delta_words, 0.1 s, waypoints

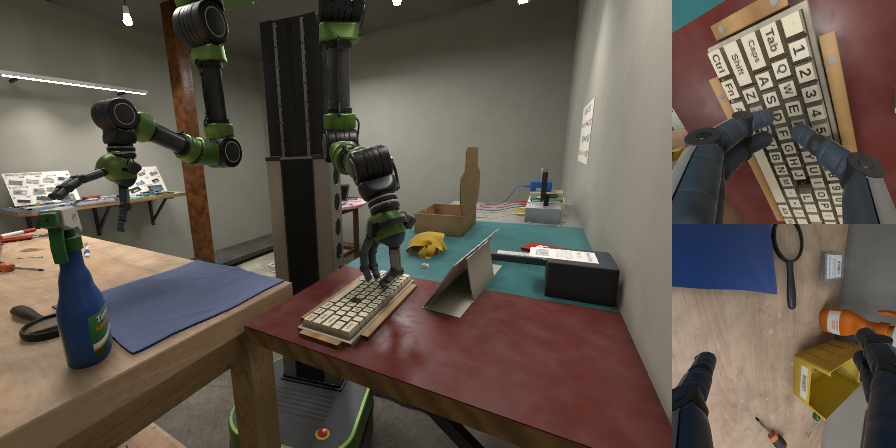R -561 101 729, -27 77 -58, -33 -64 -69, 126, tips 0 -75 146, 12 74 147, -12 74 147. L 80 256 649, -12 98 17, 54 21 -82, 17, tips 0 16 144, 12 -18 147, -12 -18 146. Base. Camera 296, -1 21 98, 100 4 0

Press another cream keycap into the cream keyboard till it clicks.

R right 1 near 1 tipaway 1i500500500m500500500 L left 2 down 8 away 4 tipaway 0 open 6t500505502i500501500m500499501 B500500499
